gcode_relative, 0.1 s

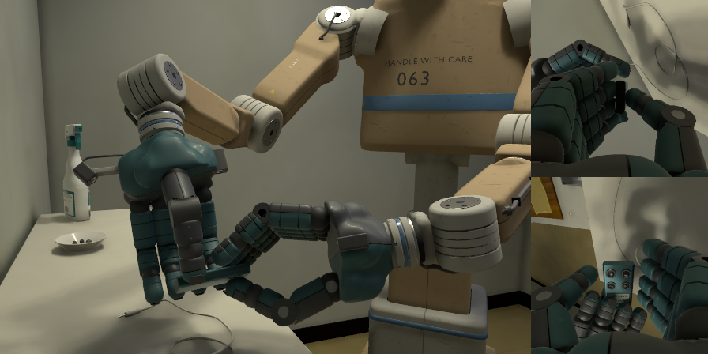R 717 -226 111, 30 42 -86, -65 -56 -51, 62, tips 0 -46 180, 43 42 183, 14 42 183, -14 42 183, -43 42 183. L 681 -169 110, 30 -93 -21, 34 31 -89, 8, tips 0 21 180, 43 -13 184, 14 -13 184, -14 -13 184, -43 -13 184. Camera 1162 86 302, -90 -42 -14, -42 91 0

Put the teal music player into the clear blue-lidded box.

T1 G91 G1 X0.0 Y0.0 Z0.0 A0.0 B0.0 C0.0 S52.5
T1 M100 (thumb) 0.0 1.0 0.0
T1 M100 (index) 0.0 -1.0 0.0
T1 M100 (middle) 0.0 -1.0 0.0
T1 M100 (ring) 0.0 -1.0 0.0
T1 M100 (little) 0.0 -1.0 0.0
T2 G91 G1 X0.0 Y0.0 Z0.0 A0.0 B0.0 C0.0 S0.0
